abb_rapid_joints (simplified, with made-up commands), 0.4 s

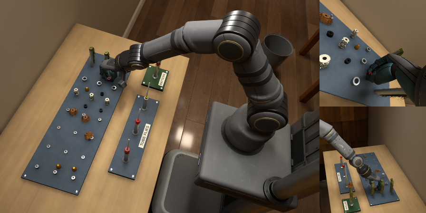R joints -1 34 -12 107 -24 3 31, 552 -89 14, -2 -6 -100, 97 -26 0, 5, tips 13 32 105, 20 49 105, 5 50 106. Torso joints 508. Base. Camera 345 479 802, 0 -55 -84, -95 -25 16
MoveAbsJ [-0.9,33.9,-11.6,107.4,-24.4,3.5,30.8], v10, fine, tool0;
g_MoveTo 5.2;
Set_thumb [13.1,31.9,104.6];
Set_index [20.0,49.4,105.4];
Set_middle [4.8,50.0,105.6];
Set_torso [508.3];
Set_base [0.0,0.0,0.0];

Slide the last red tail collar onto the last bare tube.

MoveAbsJ [25.0,20.0,15.7,112.9,-21.2,11.4,11.1], v300, fine, tool0;
g_MoveTo 0.0;
Set_thumb [13.1,36.9,103.6];
Set_index [19.6,46.7,104.5];
Set_middle [4.7,45.8,103.5];
Set_base [0.1,-0.1,0.0];
